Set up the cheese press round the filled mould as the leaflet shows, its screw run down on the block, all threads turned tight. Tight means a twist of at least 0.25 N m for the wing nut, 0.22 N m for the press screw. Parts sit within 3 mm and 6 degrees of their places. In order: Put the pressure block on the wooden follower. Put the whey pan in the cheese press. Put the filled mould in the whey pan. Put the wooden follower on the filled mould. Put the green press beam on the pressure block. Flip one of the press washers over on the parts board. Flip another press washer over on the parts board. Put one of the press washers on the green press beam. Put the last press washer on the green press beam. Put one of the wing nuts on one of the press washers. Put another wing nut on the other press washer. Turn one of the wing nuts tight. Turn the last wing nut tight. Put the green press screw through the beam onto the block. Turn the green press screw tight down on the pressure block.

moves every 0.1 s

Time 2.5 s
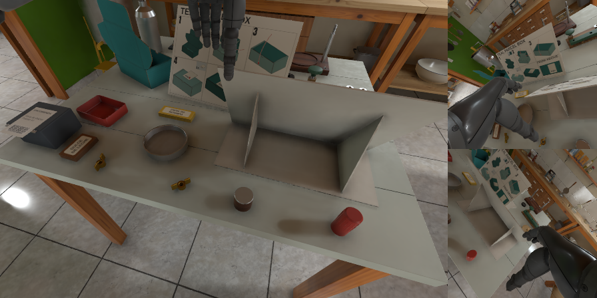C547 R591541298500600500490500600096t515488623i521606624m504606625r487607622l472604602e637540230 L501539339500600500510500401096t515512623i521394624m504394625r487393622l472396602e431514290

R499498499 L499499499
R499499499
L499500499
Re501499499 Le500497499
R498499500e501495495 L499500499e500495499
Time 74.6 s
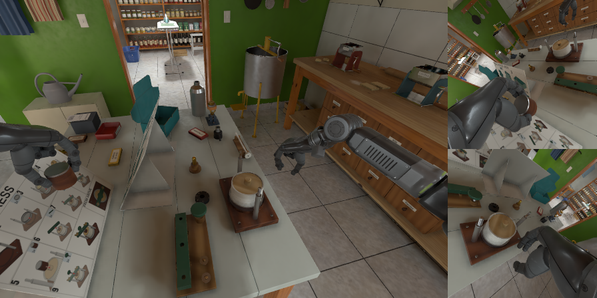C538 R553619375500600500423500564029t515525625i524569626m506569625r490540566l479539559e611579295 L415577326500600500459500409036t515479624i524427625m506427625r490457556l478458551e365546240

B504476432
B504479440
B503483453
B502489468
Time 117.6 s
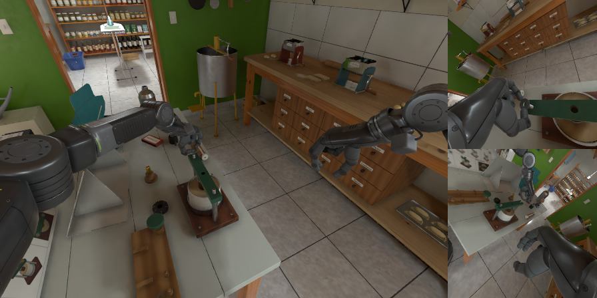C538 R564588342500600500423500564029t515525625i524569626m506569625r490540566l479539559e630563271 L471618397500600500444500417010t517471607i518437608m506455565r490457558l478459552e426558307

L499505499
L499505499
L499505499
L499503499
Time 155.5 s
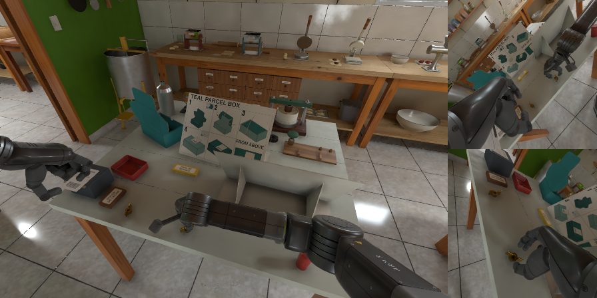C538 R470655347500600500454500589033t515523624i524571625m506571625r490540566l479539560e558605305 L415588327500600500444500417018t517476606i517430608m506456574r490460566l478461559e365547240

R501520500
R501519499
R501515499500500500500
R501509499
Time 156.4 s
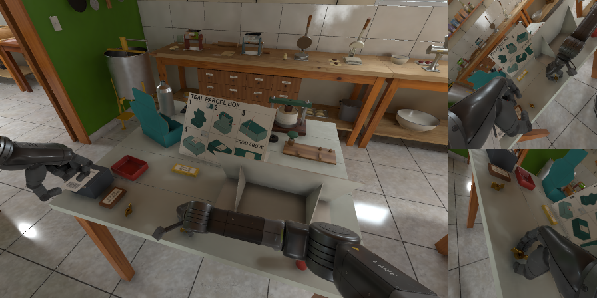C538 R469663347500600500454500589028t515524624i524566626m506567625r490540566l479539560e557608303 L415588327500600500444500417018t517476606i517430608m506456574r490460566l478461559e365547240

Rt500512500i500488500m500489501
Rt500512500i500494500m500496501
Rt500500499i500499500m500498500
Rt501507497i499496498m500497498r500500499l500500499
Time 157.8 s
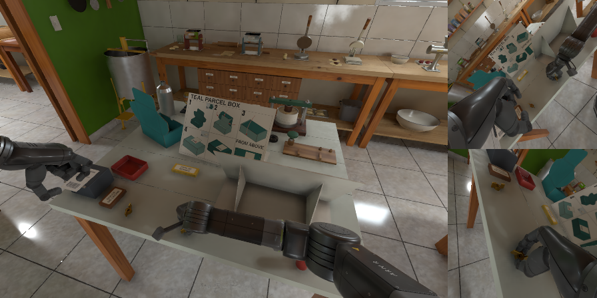C538 R469663347500600500454500589014t515530624i524558625m507560624r491540558l479540553e557608303 L415588327500600500444500417018t517476606i517430608m506456574r490460566l478461559e365547240

Lt501505508i500492510m499499511
Rr499501499l500501499 Lt502518516i501478516m499486534
Lt499529515i503470513m499464546
Lt500529508i506475505m501443537
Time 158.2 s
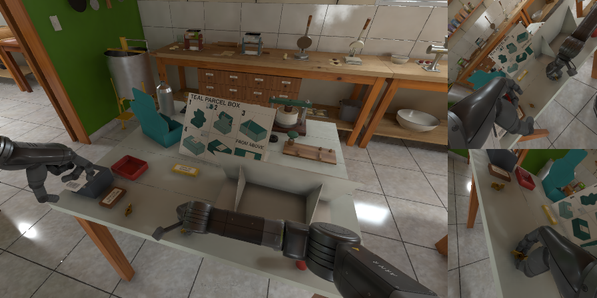C538 R469663347500600500454500589014t515530624i524558625m507560624r490541557l479541552e557608303 L415588327500600500444500417052t518493622i518407624m505444608r490460566l478461559e365547240

Rr500502499l500501499 Lt498519501i503490501m501457517
Lt498508499i504495499m501474502
Lt498503499m501488499
hold
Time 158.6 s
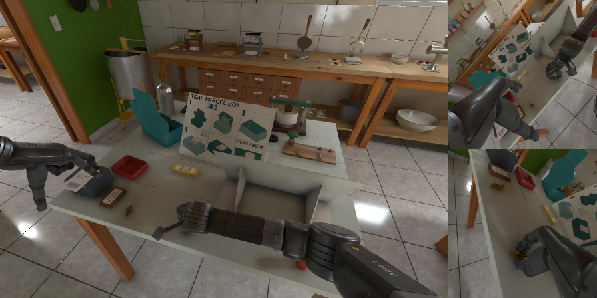C538 R469663347500600500454500589014t515530624i524558625m507560624r490543556l478542551e557608303 L415588327500600500444500417096t516511623i523396625m506399625r490460566l478461559e365547240

Lm500496500
R502498499 L501500501500499500500t499492501i500503500m500505500
R502487499 L501507506500493500500t499486501i500508500m500511500
R502473500t501514496i499494498m499494498e503488509 L500516512500486501500t500483501i500510500m500513500
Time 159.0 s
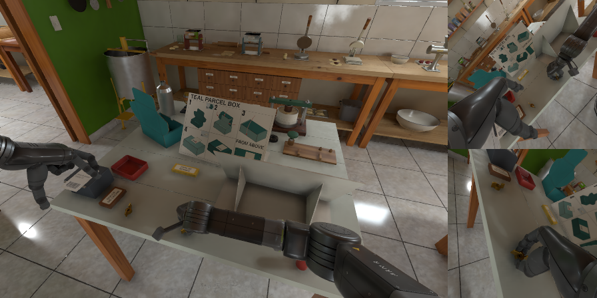C538 R470662347500600500454500589014t515530624i524558625m507560624r490543556l478542551e558608303 L415589328501600500447500415090t515505624i523401626m506399625r490460566l478461559e365547241

R505455500500500500500t501511497i499495498m499495498e507481514 L500525519500477501500t500486500m500513500
R511444499 L499530524500470500500t500486500i500508499m500512500
R520440499t501512497i499494498 L500532525501467500500t500486500i500511499m500512500
R529439498t501514497i499493498m500494498 L500532525501465501500t500487500i500511500m500512500
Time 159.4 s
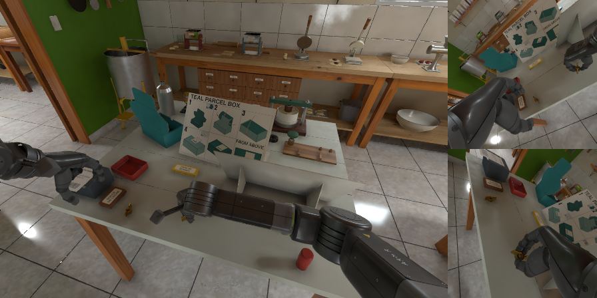C538 R473642347500600500454500589014t515530624i524559625m506560625r490543556l478542551e563600308 L415601337500600499482499402057t515487624i523413625m506415625r490460566l478461559e367546248

R538444498t501515495m500493497 L499531524501465501500i500512500m500512500
R544448497t502516495i498492497e537476506 L499530523501465500500t500498500i500511500m500506500e515500539
R549454497m500492497e541476502 L499529522501465500500t500499500i500505500m500505500e518501541
R553457496 L499529522501465501500t500499500i500504500m500503500
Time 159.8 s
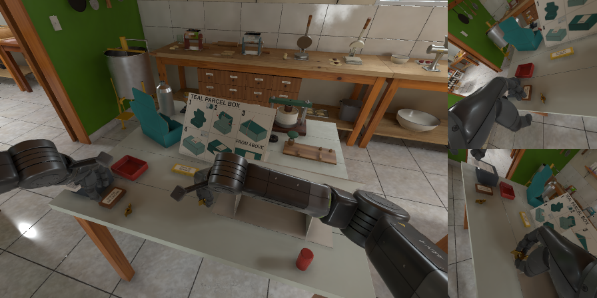C538 R490621346500600501454499589013t514531624i524558625m506560625r490543556l478542551e577592310 L414614347501600500530499405038t515479624i523427625m506426625r490460566l478461559e372546263

R557463496 L499529521500465501500t500498500i500501500m500502500r500500499
R560466496 L499530521500464501500t500499500i500502500m500501500r500499500
R562471496 L499530520501465501500t500499500m500501500e531513542
R562473496 L500532519501465501500t500494499i500503499m500504499r500499498l501499498
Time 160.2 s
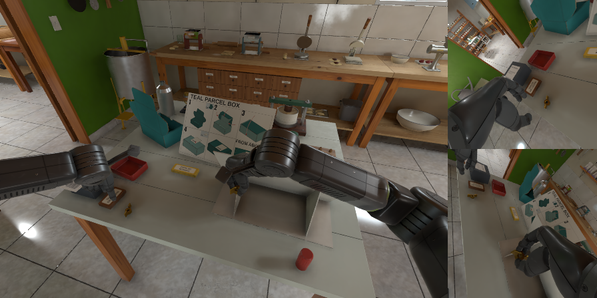C538 R509609345500600501454499589013t514531624i524558625m507560625r490543556l478542551e597585304 L413625355500600499567500426035t515478624i523428625m506428625r490460566l478461559e382551280

R564474496e550477470 L499534518500465500500t500498500i500501500m500501500r500501500l501500500
R563474496 L500536516500465500500t500495500i500503500m500502500r500500498l501500499
R563475496 L499538514500466500500t500503501i500499501m500498501r500500501l500500501
R562476495 L500539511501469501500r500500501
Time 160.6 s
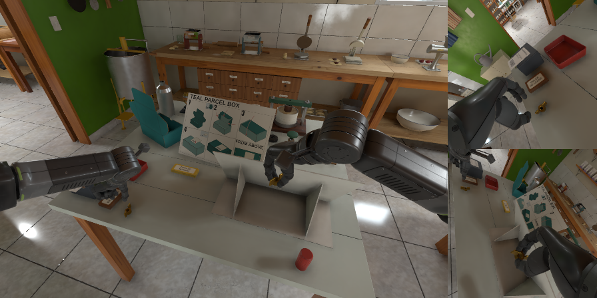C538 R537598344500600500454500589013t514531624i524558625m507560625r490543556l478542551e616576290 L412642363500600499596499472029t515474624i523430625m506430625r490460565l479461559e397562294

R561476495 L499532506501475501500
R555477496t502514496i499493497 L499523502501483501500
R544481497t502510497i499495498m499494497 L499512500500491500500
R530487497
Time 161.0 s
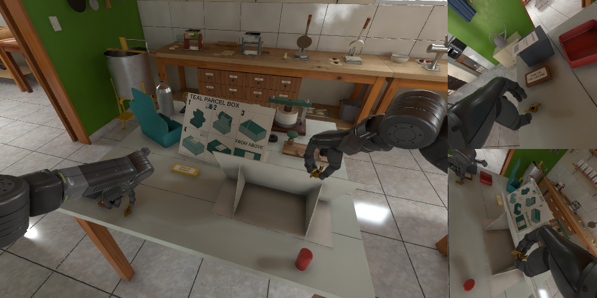C538 R558590342500600500454500589014t515531624i524558625m507560625r490543556l478542551e628567274 L412652365500600500600500497034t515477625i523429626m506429625r490460566l479461559e407571299

R514493498
Rt501511497
hold
hold
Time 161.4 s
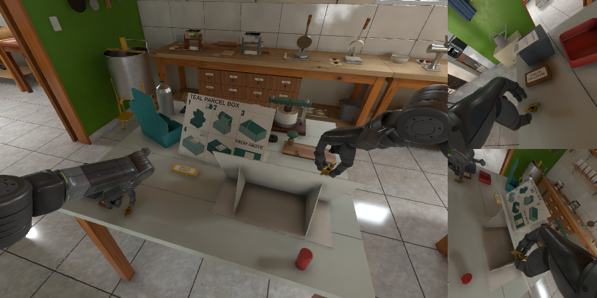C538 R563588342500600500454500589014t515530624i524559625m506560625r490543556l478542551e630566272 L412652365500600500600500498034t515477625i523429626m506429625r490460566l479461559e407571299

L499499499
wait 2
R497499498 L498499499
hold
L498499499
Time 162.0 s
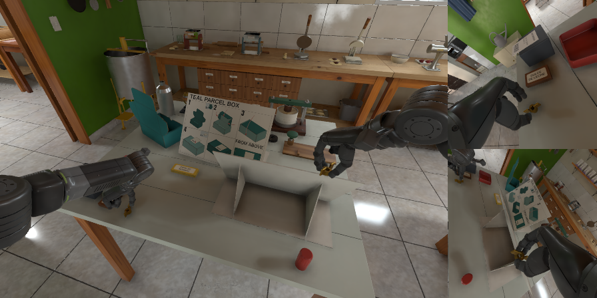C538 R563588342500600500454500589014t515530624i524559625m506560625r490543556l478542551e630566272 L411652365500600500600500498034t515477625i523429626m506429625r490460566l479461559e407571299

hold
hold
L499506499
L499513500501500500500
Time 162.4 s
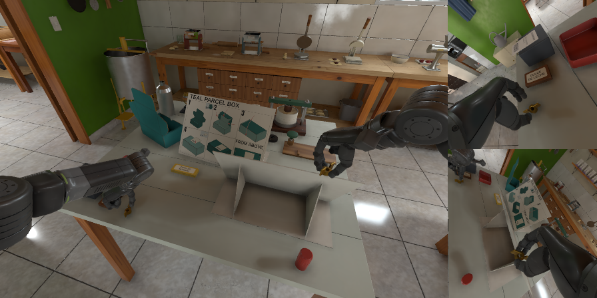C538 R563588342500600500454500589014t515530624i524559625m506560625r490543556l478542551e630566272 L411654365500600500600500498034t515477625i523429626m506429625r490460566l479461559e407571299

L499519499e507509501
L499520499
L500518499
R499499498t500511497m500495498 L500515499
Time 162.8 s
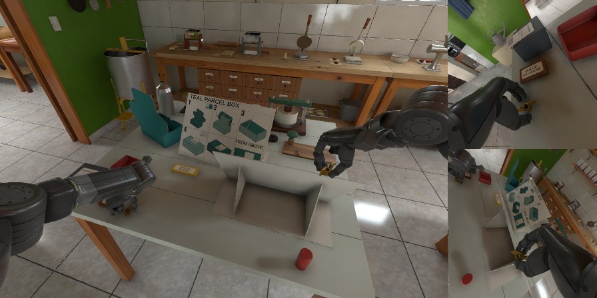C538 R563588342500600500454500589014t515530624i524559625m506560625r490543556l478542551e630566272 L411662365500600500600500498034t515477625i523429626m506429625r490460566l479461559e410576299

L500508499
L500503499
hold
L499502499t500497500i500504500m500503500
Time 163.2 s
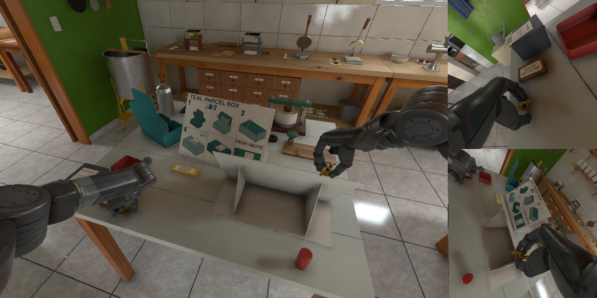C538 R563588342500600500454500589014t514530624i524559625m506560625r490543556l478542551e629566272 L411663366500600501600500498033t515477624i523429626m506429625r490460566l479461559e411577300

Lt500491500i500509500m500509500
Lt500488500i500513500m500512500
Lt501487500i500509500m500512500
Lt501493499i500507499m500506499
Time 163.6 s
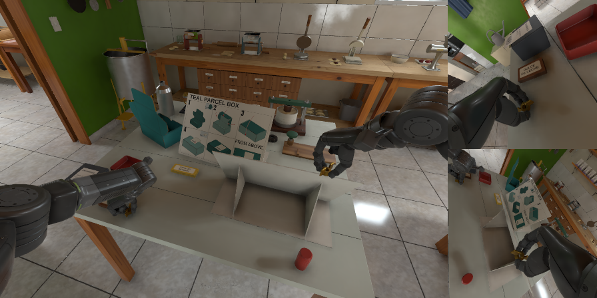C538 R563588342500600500454500589014t514530624i524559625m506560625r490543556l478542551e629566272 L411662366500600501600500498016t514471626i524440626m506440626r490460566l479461559e411577300

Lt501494498i500503499m500501499
Lt502487496i499505498m500504497r500500498l500500499
Lt503480494i499507498m499506497r500500497l500500497
Lt503479493i498508497m499507496l501500497
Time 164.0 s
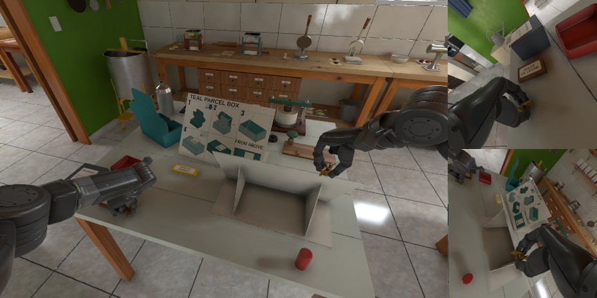C538 R563588342500600500454500589014t514530624i524559625m506560625r490543556l478542551e629566272 L411663366500600501600500498014t514470625i524441626m506440625r490460564l478461557e411577300

Li498509497m499508497r500500497
Lr500500497l501499498
Ll500500498
Lt502481494r500500497l500500498
Ll500500498
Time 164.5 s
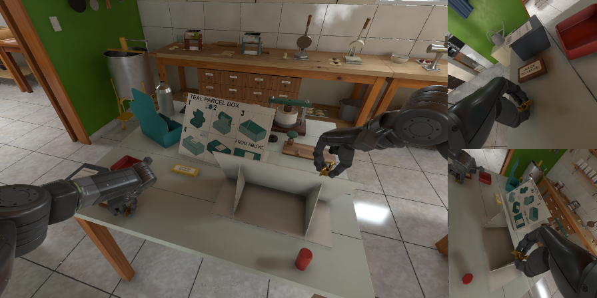C538 R563588342500600500454500589014t514530624i524559625m506560625r490543556l478542551e629566272 L411663366500600501600500498014t514470624i524441626m506441625r490460560l479460554e411577300

Lr500499497l500499498
hold
R499494499 L498495497499501500500
R499487499 L498482497499502500500r499499498l500499498
R499481499 L498463497499505500500
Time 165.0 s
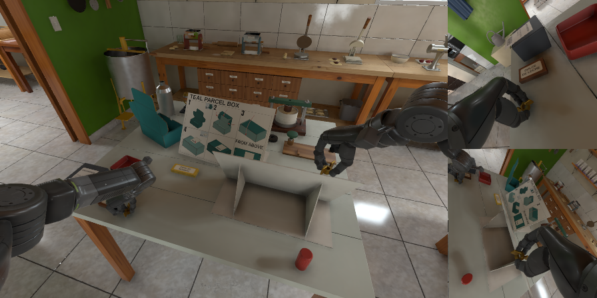C538 R563586342500600500454500589014t514530624i524559625m506560625r490543556l478542551e629566272 L411660365500600500600500496014t514469624i524441626m506441625r490459557l478459552e409576299

R499480499 L500446495500510500500e473462494
R499484499 L500436490500514500500r500498499e466456487
L500434484500516500500e465457482
L500434478499517499500e464458475
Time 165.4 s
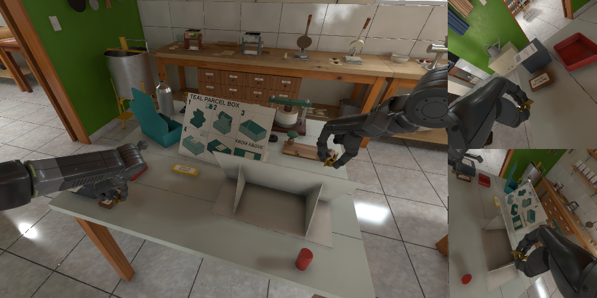C538 R563580342500600500454500589014t514530624i524559625m506560625r490543556l478542551e628565275 L411637362499600500598501479014t514469624i524441626m506441625r490457556l478459551e397559294

L501436473499518499500
L501438469500518500500
L501442465500519500500
L501442462499519500500e470475460
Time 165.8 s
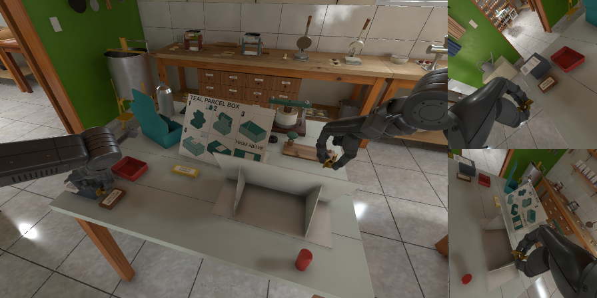C538 R563581342500600500454500589014t514530624i524559625m506560625r490543556l478542551e629565275 L412613350500600501589501455014t514469624i524441626m506441625r490457556l478459551e383547281

L502443459499518500500e473477458
L502445457499517500500e477481458
L502446458499516499500e479486458
R500498498 L502453464499514499500e485489465
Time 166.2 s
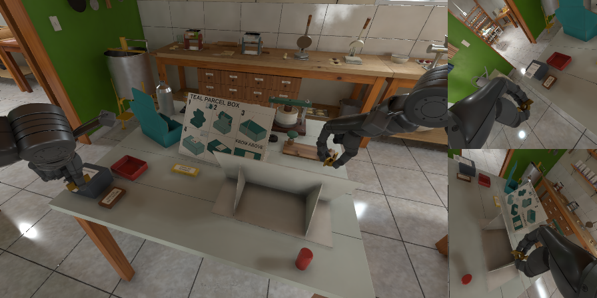C538 R563580342500600500454500589014t514530624i524559625m506560625r490543556l478542551e628565275 L413590334500600500576500435014t514469624i524441626m506441625r490457556l478459551e373538264

Rm499494497 L501464472499510500500
L500479483499505500500
L500489493499502500500
hold
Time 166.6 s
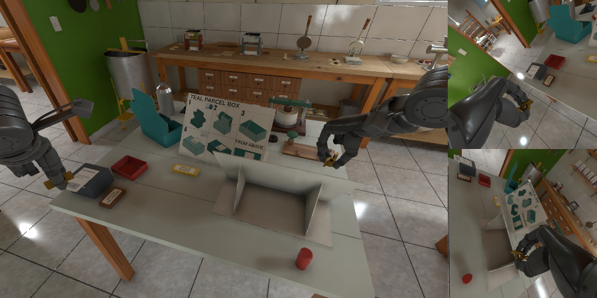C538 R563580342500600500454500589014t514530624i524559625m505560624r490543556l478542551e629565275 L413581326500600500570500429014t514469624i524441626m506441625r490457556l478459551e370537257

hold
R500499500
hold
hold
R500499500 Li498511496
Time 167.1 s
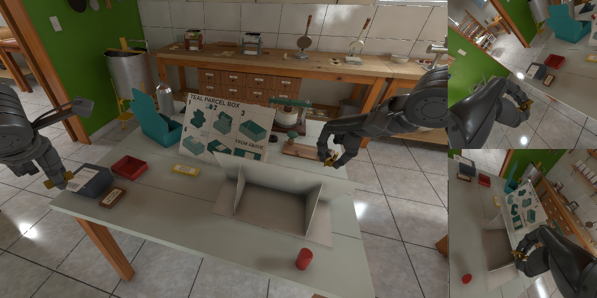C538 R563580342500600500454500589014t514530624i524559625m505560624r490543556l478542551e629565275 L414580326500600499570500428014t514469624i524441626m506441625r490457556l478459551e370536257

hold
L501499500
R500499500
hold
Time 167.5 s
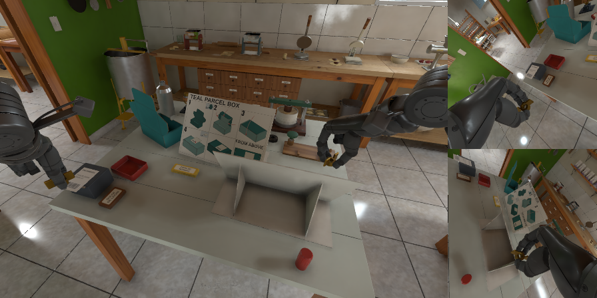C538 R563580343500600500454500589014t514530624i524559625m505560624r490543556l478542551e628565275 L414580326500600499570500428014t514469624i524441626m506441625r490457556l478459551e371536257

hold
hold
Lt501482494 B499497501
B497491503
B494484505
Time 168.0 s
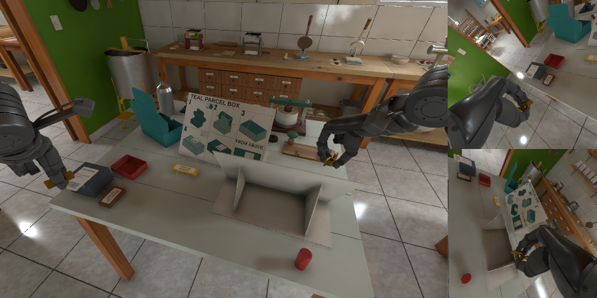C538 R563580343501600500454500589014t514530624i524559625m505560624r490543556l478542551e629565275 L414581326500600499570499428014t513469624i523441626m506441625r490457556l478459551e371536258

L503498498 B492477507
Lt502485496i499509497m500507497 B490470509
Lt502487497i499508497m500506497 B489463512
B487459514
